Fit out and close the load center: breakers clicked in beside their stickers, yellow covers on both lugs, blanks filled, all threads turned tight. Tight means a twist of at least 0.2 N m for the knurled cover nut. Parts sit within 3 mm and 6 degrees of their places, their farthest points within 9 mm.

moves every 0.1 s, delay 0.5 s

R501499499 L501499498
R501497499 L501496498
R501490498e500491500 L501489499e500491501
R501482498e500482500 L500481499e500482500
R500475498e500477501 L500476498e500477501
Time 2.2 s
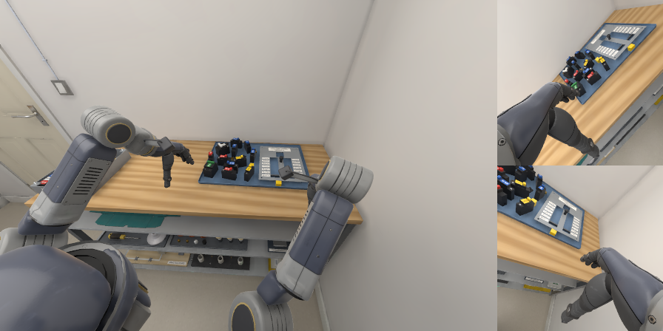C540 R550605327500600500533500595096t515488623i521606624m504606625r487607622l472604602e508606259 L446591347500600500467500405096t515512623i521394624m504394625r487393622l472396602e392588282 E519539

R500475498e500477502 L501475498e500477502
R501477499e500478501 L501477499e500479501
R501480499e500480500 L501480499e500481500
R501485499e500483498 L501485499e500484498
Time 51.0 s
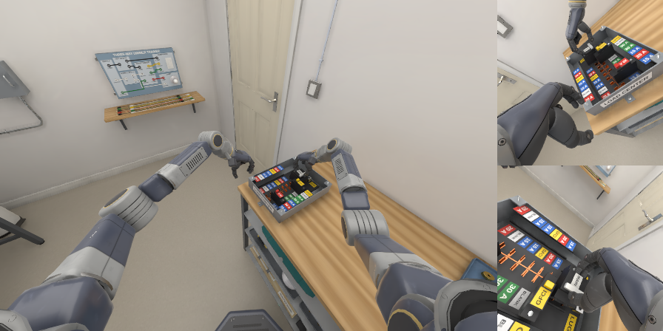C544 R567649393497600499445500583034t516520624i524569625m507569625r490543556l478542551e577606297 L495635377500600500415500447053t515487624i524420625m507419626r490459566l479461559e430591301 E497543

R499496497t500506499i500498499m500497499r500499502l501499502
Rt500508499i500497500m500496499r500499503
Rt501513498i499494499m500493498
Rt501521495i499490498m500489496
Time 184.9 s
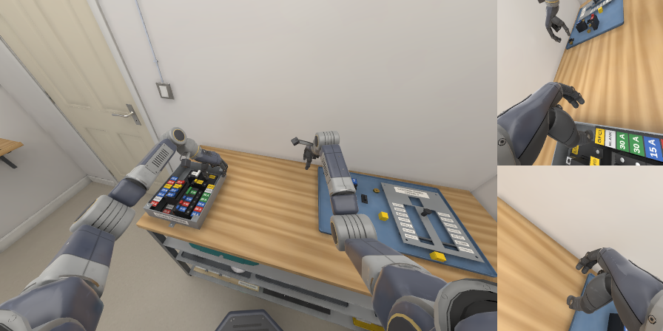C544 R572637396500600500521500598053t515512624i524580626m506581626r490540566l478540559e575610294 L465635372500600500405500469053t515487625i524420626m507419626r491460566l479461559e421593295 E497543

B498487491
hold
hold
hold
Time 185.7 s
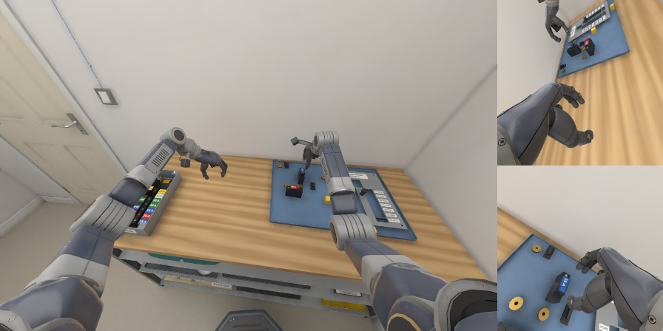C544 R572637396500600500521500598053t515512624i524580626m506581626r490540566l478540559e570610296 L464635373500600500405500469053t515487625i524420626m507419626r491460566l479461559e416593295 E497543

hold
hold
R500509499
R501520500
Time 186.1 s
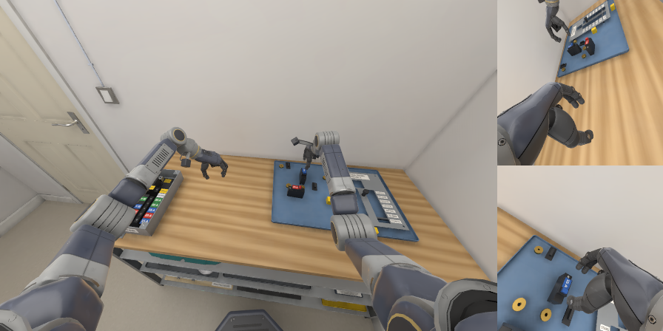C544 R573637396500600500521500598053t515512624i524580626m506581626r490540566l478540559e571610296 L465635373500600500405500469053t515487625i524420626m507419626r491460566l479461559e417593295 E497543

R501529501500499500500
R500532501
R499527499
R500516498
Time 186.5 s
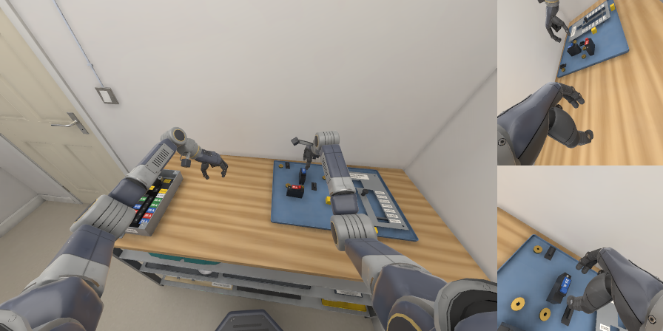C544 R573637396500600500521500598053t515512624i524580626m506581626r490540566l478540559e571610295 L465636373501600500405500469053t515487625i524420626m507419626r491460566l479461559e418593295 E497543

R500506498
hold
R500500499
hold
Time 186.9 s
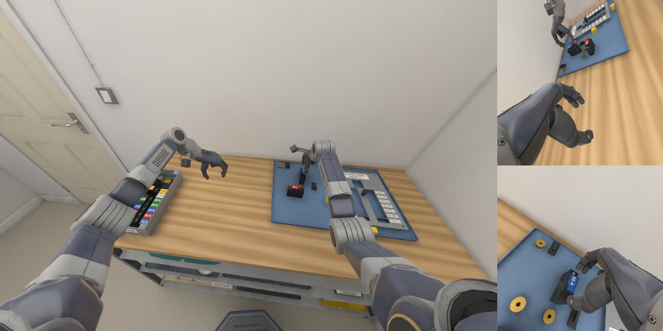C544 R573650397500600499520501598053t515512624i524580626m506581626r490540566l478540559e570613294 L465636373500600500405500469053t515487625i524420626m507419626r491460566l479461559e417593295 E497543

hold
Rt500504500i500496500m500496500 L501502499
Rt500505500i500495500m500495500 L501505499
Rt500505500i500495500m500495500
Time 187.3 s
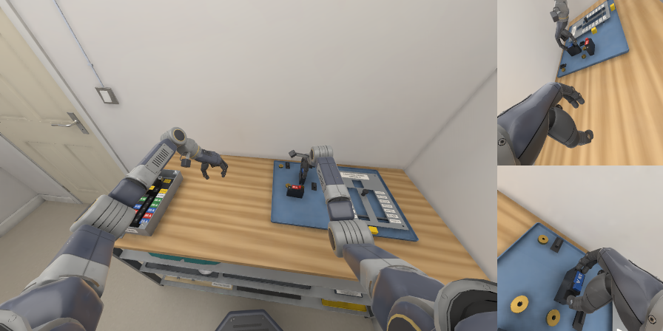C544 R573653397500600500520500598053t515512624i524580626m506580625r490540566l478540559e570613293 L465635373501600500405500469053t515487625i524420626m507419626r491460566l479461559e417593295 E497543

Rt500505500i500495500m500495500
Ri500494500m500495500
Rt500504500
Rt500508499i499496499m500496499
R500499498t502528493i498487497m500488496r500500498l501500498
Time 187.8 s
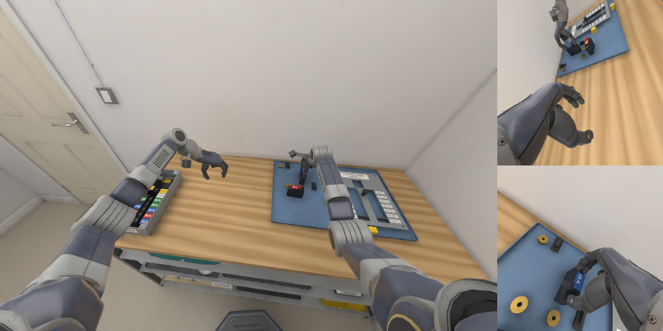C544 R573653397500600500520500598047t515515625i524577626m506577625r490540566l478540559e570613293 L465637373500600500405500469053t515487625i524420626m507419626r491460566l479461559e418593295 E497543

R500493498t504544483i498479494m499480492r500500497
R500484499t506548479i498476492m499477490l501500497
R500471500t506548479i497474492m499475490r500500497
R500461499t505544481i497475492m499476490r500500497l501500498
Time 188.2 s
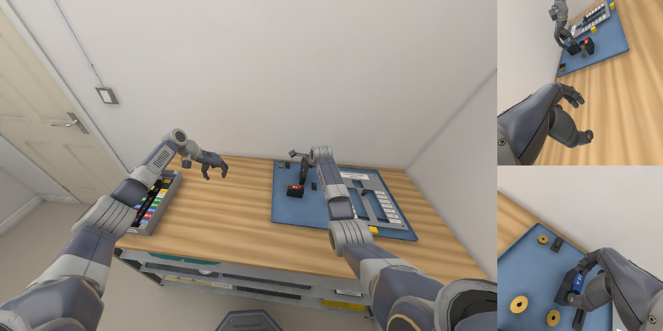C544 R573653397500600500520500598041t515517625i524573626m506573626r490540566l478540559e570613293 L465637373500600500405500469053t515487625i524420626m507419626r491460566l479461559e418593295 E497543

R500456499t504539486i498478494m499480493l500500498
R499457498t503531490i499482496m499484495r500500497l500500498
R499466499t502523494i499487497m499487496l500500498
R500477499t501515497i499491498m499491498r500501497l500501498
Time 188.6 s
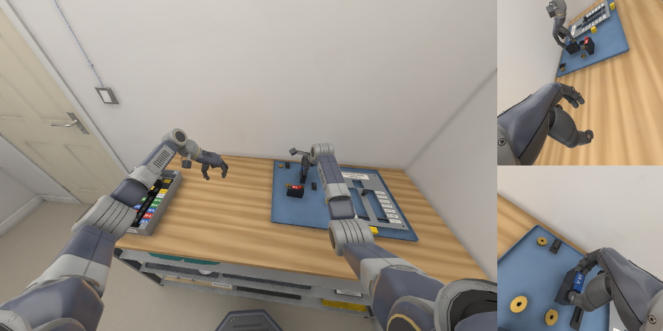C544 R573647397500600500520500598037t515521624i524573625m507573625r490540563l479540556e570612294 L465637373500600500405500469053t515487625i524420626m507419626r491460566l479461559e418593294 E497543

R500488499t501511498i499493499m500493498r500501497l500501498
Rt501509499i499494499m500495499l500501498
Rr500501499
Rt501516497i499492498m500492498r500502500l500501500
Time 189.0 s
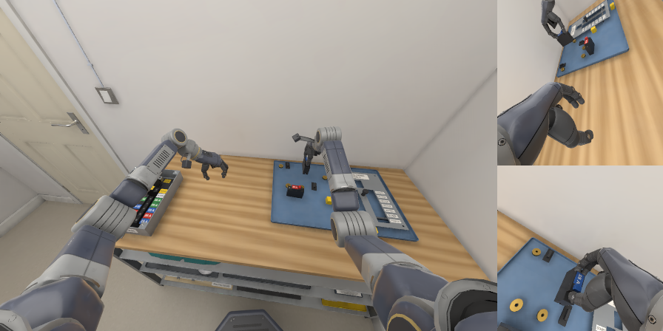C544 R573630397500600500520500598038t515520624i524573626m506573625r490540559l479540554e571607298 L465637373500600500405500469053t515487625i524420626m507419626r491460566l479461559e418593294 E497543

Rt502526493i499487497m500488496
Rt503535489i499483496m499484494
Rt503537488i498482495m499483494r499501499
R500500499t503535489l500500499
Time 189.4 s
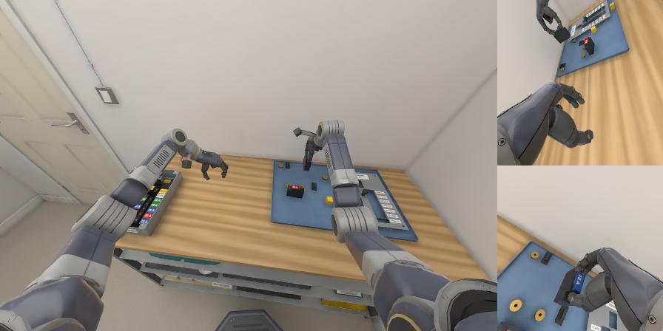C544 R573627397500600500520500598040t515518625i524572626m506573625r490541557l478541551e571606299 L465637373500600500405500469053t515487625i524420626m507419626r491460566l479461559e418593294 E497543

Rt503533490i498483496m499484495
Rt502529492i499485497m500486496
Rt502524494i499488497m500489496
Rt501519496i499490498m500491497
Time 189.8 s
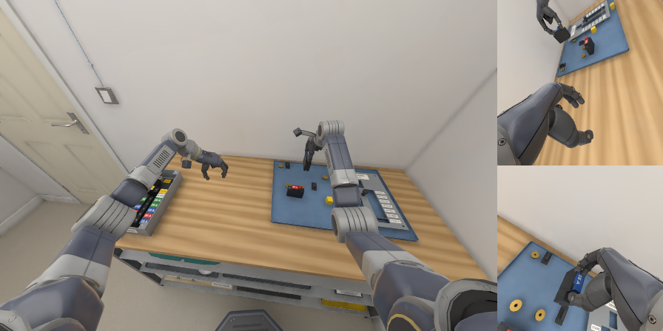C544 R573627397500600500520500598038t515519624i524572625m506572625r490543557l478542552e571606299 L465637373500600500405500469053t515487625i524420626m507419626r491460566l479461559e418593294 E497543

Rt501512498i499493499m499494498 B500499496
Rt501510498i499495499 B500498486
R501499498t501511498 B501496472
Rt501517497i499492498m500492498 B501494458
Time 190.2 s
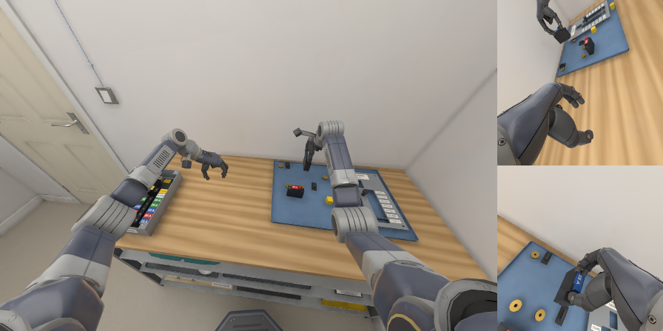C544 R573627397500600500520500598038t515519624i524572626m507573626r490543556l478542551e571606299 L465637373500600500405500469053t515487625i524420626m507419626r491460566l479461559e418593294 E497543

Rt502526494i499487497m500488496l501500501 B501492446
Rt503538488i498481495m500482494r500500501 B500491437
Rt503540486i498480495m499481493 B501490431
Rr500500499 L500499497 B501490428
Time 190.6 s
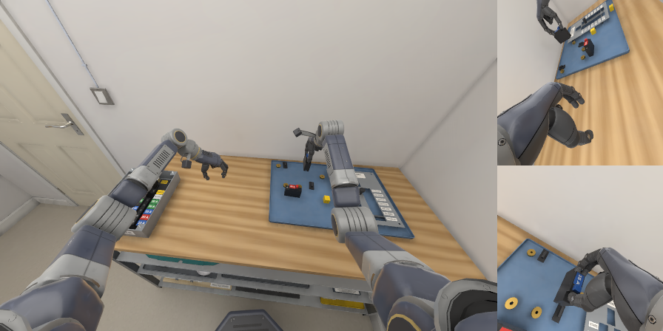C544 R573627397500600500520500598039t515518624i523572626m506573625r490543556l478542551e572606299 L465637373501600500405501469053t515487625i524420626m507419626r491460566l479461559e419593295 E497543

Rt503536488i499482495m499483494r500500499l500500499 B501490428
Rt503531491i499484496m500485495 B500490432
Rt502524494i499487497m500488496 B501491439
Rt501518496i499491498m500491497 B501492448
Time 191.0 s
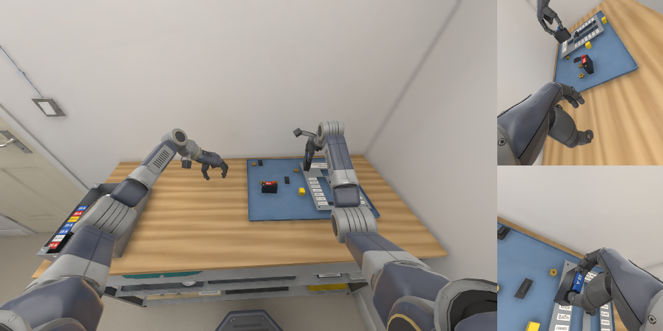C544 R573627397500600500520500598038t515519624i523572625m506572625r490543557l478542552e572606298 L465637373501600500405500469053t515487625i524420626m507419626r491460566l479461559e418593294 E497543

Rt501514497i499493498m500493498 B501494459
R498498499t501511498i499494499m500495499 B500496473
B500499487
Rt501519496i499491498m499491497l501500501
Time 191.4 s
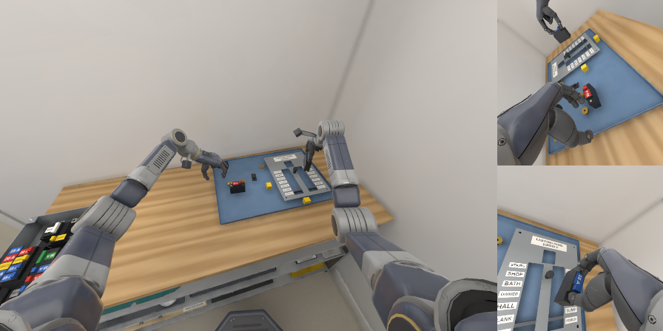C544 R573628397500600500520500598038t515519625i524572626m506572625r490543556l478542551e571606298 L465637372500600499405500469053t515487625i524420626m507419626r491460566l479461559e417593294 E497543

Rt502529492i499486496m499486495r500500501
Rt503537488i498481495m499482493
Rt504539487i498481495m499481493r500500499
Rt504539486i498481495r500500499l500500499
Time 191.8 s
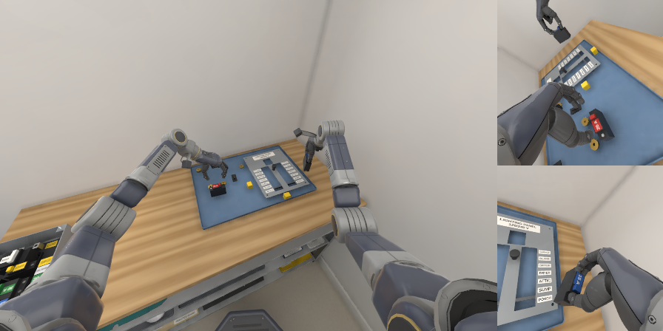C544 R573628397500600500520500598039t515518624i524572626m507573626r490543556l478542551e571606299 L465637372500600500405500469053t515487625i524420626m507419626r491460566l479461559e417593294 E497543

Rt504537488i498482495m499482494
Rt504533490i498484496m500484495
Rt503527493i499487497m500487496
Rt502521496i499490498m500490497
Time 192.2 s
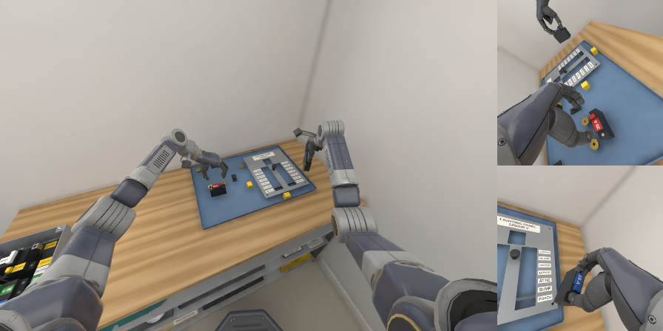C544 R573627397500600500520500598038t515519624i524572625m506572625r490543557l478542552e572606299 L465637373501600500405500469053t515487625i524420626m507419626r491460566l479461559e418593294 E497543

Rt501515497i499492499m499493498
Rt501512498i499494499m499494498 L500507498
Rt501510499i499495500m500495499 L499518498
Rt501514498i500493499m500493498 L499527498
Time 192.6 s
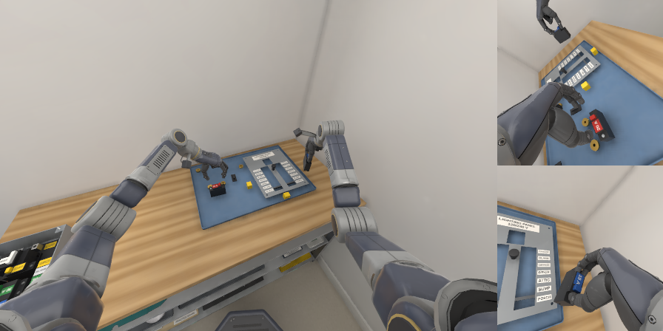C544 R573627397500600500520500598038t515519624i524572625m507572625r490543556l478542551e572606299 L465637373500600500405500469053t515487625i524420626m507419626r491460566l479461559e418593294 E497543

Rt502522495i499489498m500490497r500500501l500500501 L499532498
Rt503528493i499487497m499487496 L500528498
Rt502526494m499488496r500501500 L500518498
Rt502524494i499488497l501500500 L499508499
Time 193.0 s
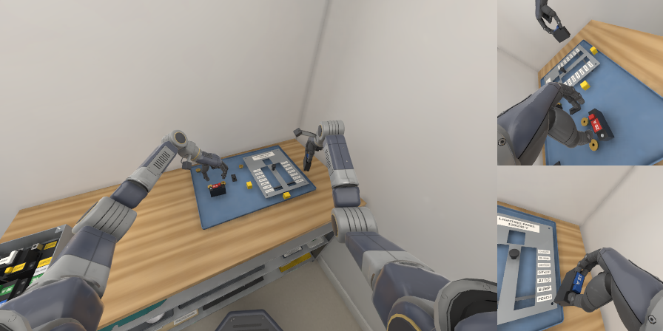C544 R573627397500600500520500598039t515518625i524572626m506572625r490543556l478542551e571606299 L465641372500600500405500469053t515487625i524420626m507419626r491460566l479461559e418595294 E497543

Rt502523495i499489497m500489497
Rt502522495m500490497r500500499
hold
R499499499t502525494i498488497m500488496 Lt500497500i500503500m499503500
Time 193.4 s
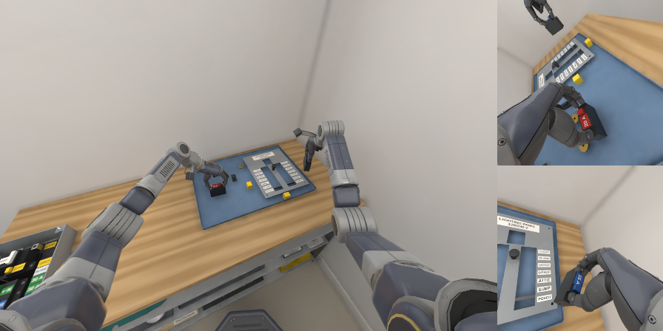C544 R573627397500600500520500598038t515519625i524572626m506572625r490543557l478542552e572606299 L465653372501600499405500469053t515487625i524420626m507419626r491460566l479461559e421599293 E497543

R494499497500495500500t502527493i498487497 Lt500495500i500505500m500505500
R486499494500489500500m499487496 L500501498i500505500
R477499491500481500500t502528493 Lt500495500i500506500m500505500
R470498489500475500500t502527493 Lt500495500i500505500m500505500
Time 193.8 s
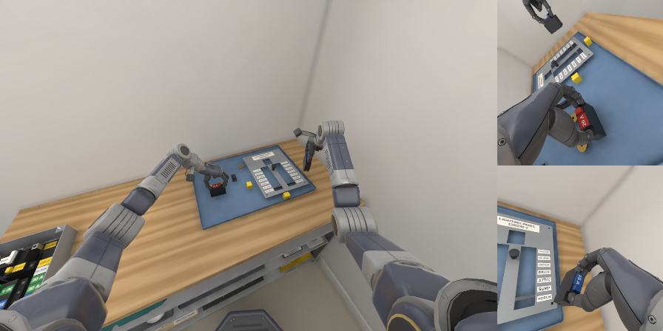C544 R573627397500600500520500598039t515518625i524572625m506572626r490543556l478542551e571606299 L464653373501600500405501469053t515487625i524420626m507419625r491460566l479461559e421599293 E497543

R467499487500472500500 Lm500505500
R465499486500470500500t502525494m500488496 Lt500495500i500501500
R465498487500470501500 L499501498t500495499i499504499m500503499
R465499487500471501500t502524494i499488497m500489496 L499500498t502475494i498513497m499511496r500500498l500500498
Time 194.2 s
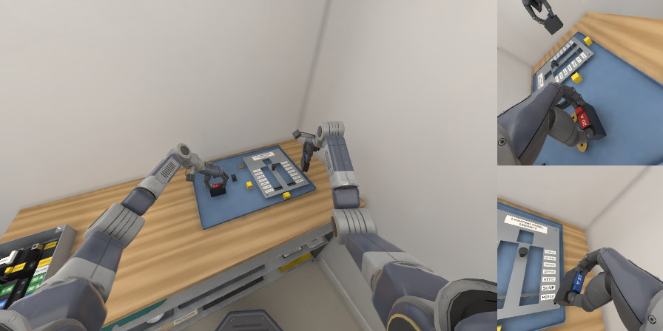C544 R567627395500600500504500600038t515519624i523572625m506572625r490543556l478542551e571608298 L464653373500600500405500469045t515484625i524425626m507424625r491460566l479461559e421599293 E497543

R465499487500471500500 L499494498t504458485i497523493m499520492r500500497
R465499487500470500500 L499484498t505452479i497526491m499524490l500500497
R466498487500471500500t502525494 L500469499r500500497e493488503
R468498486500472500500t502526493m500488496 L501456498t505454481i498526492m499523491r499500497l501500498e491482505
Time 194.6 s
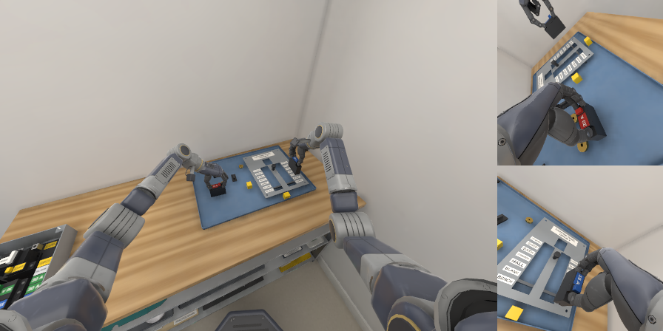C544 R553627390500600500461500592038t515519625i523572625m506572625r490543556l478542551e570609297 L465653373500600500405500469042t515483625i524426626m507427626r491460566l479461559e421599293 E497543

R474498489500478501500 L506451494500503500500t504458484i498524493m499521492l501499498
R482499492500485501500 L512453489500508500500t503466488i498520495m499517494r500500497l501499498
R491499495500491500500 L524469481500516500500t502473492i498515496m499513496l500500498
R497499498 L536486472500523500500t501482496i499511498m499509498r500499497l500500498
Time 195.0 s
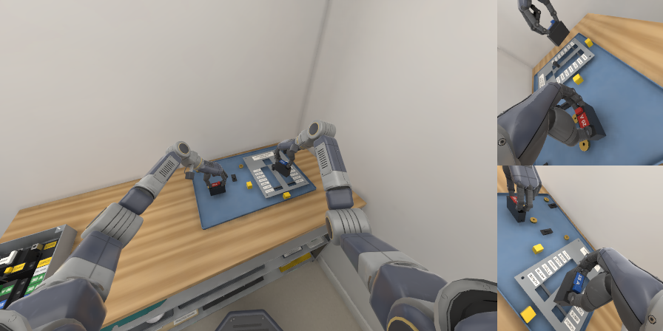C544 R538627384500600500425500567038t515519625i523572625m506572625r490543556l478542551e567607299 L465646372500600500405500469037t515480624i523428625m507428625r491460562l479460556e419597293 E497543

L543497467500527500500t501487498i500508499m500506499l500500498
L543500467500528500500t500490499i500507499m500505499l500499498e521498510
L542501467499527500500t500492499i500506499m500504499r500499499e523496510
L540501468499526500500t501488498i499506499m500505499l500499499e525497509
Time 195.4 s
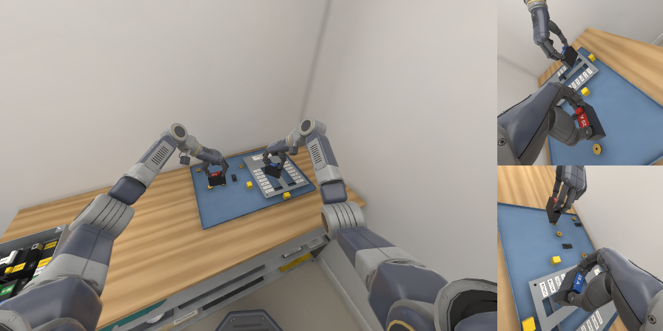C544 R529627381500600500411500545038t515519624i523572625m506572625r490543556l478542551e565604302 L470629368500600500402500482038t515481624i524428625m506428625r490460559l479460554e418591296 E497543

L532501474500522500500t502481496i499509498m500508498r500498499e523497508
L522500481500515500500t503473493i498513497m499512496
L512499489500508500500t503467491i498517496m499515495
hold
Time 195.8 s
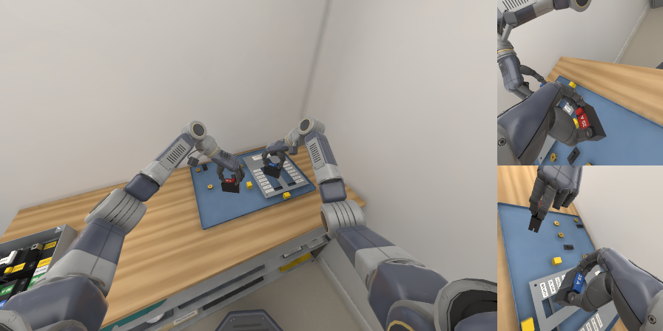C544 R529627381500600500411500545038t515519624i523572625m506572625r490543556l478542551e564604302 L488628355500600500403500522040t514483625i524428626m506428625r490459557l479459552e426591299 E497543

Lt503469491
Rt501525494 Lt503472492i498515496m500513495
Lt503478495i499512497m500510497
Lt502483497i499509498m500508498 B499505506
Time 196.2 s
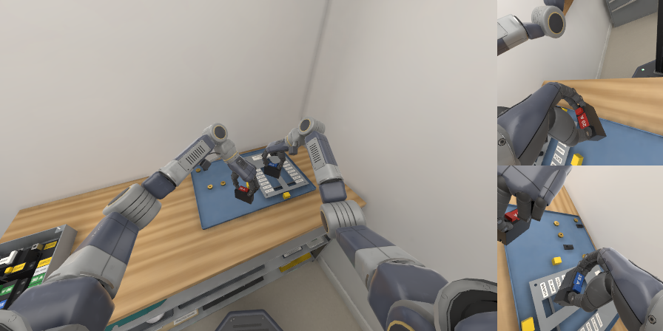C544 R529627381500600500411500545038t515519624i523572625m506572625r490543556l478542551e564604302 L499629346500600500411500545039t515481624i524428626m506428625r490457556l478459551e433590301 E497543

Lt502485497i499508498m499507498 B495515519
L497499498500500499500t501486497m499506498 B491527535
Rt501524495m500489497 Li499507498 B487538549
Lt502481496i499510498m500508497 B483546560
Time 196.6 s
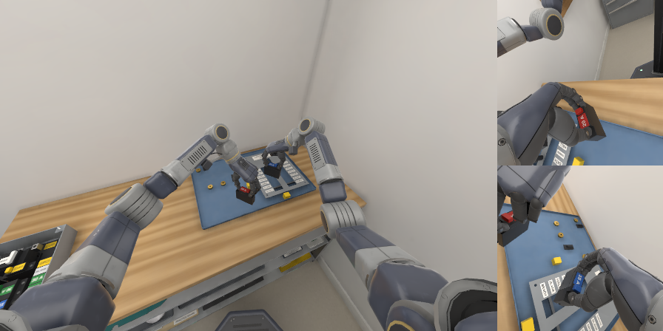C544 R529627381500600500411500545038t515519624i523572625m506572625r490543556l478542551e565604302 L499629346500600500411500546039t515482624i524429626m507428625r490457556l478459551e433590301 E497543

Lt503471493i499514497m500513496 B481551567
Rt502523495i499489498 Lt504459486i498521494m499519493 B480553570
Lt504458485i498522494 B480552569
Rt502521495i499490498m499490496 Lt504460486i497521494m499519493 B482548564
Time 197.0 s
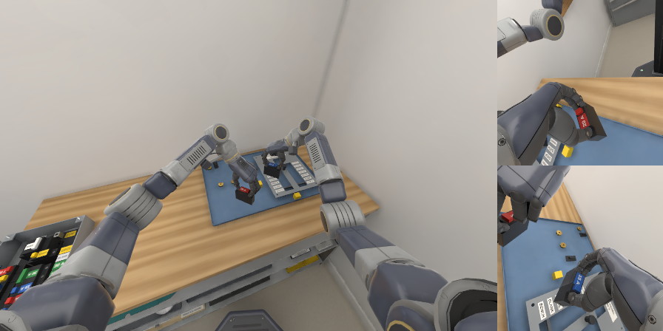C544 R527628381499600500411499545038t515519624i523572625m506572625r490543556l478542551e562604301 L497629346500600499411500546039t515482624i524428625m506428625r490457556l478459551e430591300 E497543

Rt502520496i499491498m499490497 Lt504464488i498519495m500517494 B485541556
Rt502519496m499491497 Lt503470492i498516496m500514496 B488533544
Rt502522495i499490498m499489497 Lt502478495i499512497m500510497r499500499 B492522530
Rt502524494i499489497 Lt501484497i499509498m500508498 B497511514
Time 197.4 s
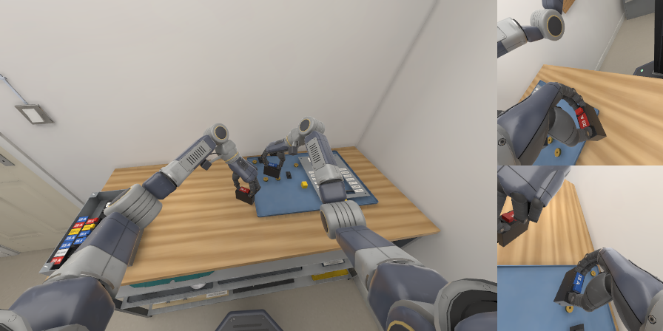C544 R529627381500600500411500545038t514519625i524572626m507572626r490543556l478542551e565604301 L499629346501600499411501546038t515481624i524429625m506429625r490457556l478459551e434591301 E497543

Rt502525494i499488497m500488496 Lt501488498i499507499m500506498 B500507509
Lt501490499i499506499m500504499 B502514518
R499499499t502527493i499487497m500487496 B504527534
Lt501485497i499508498m500506498r500500501 B504540549
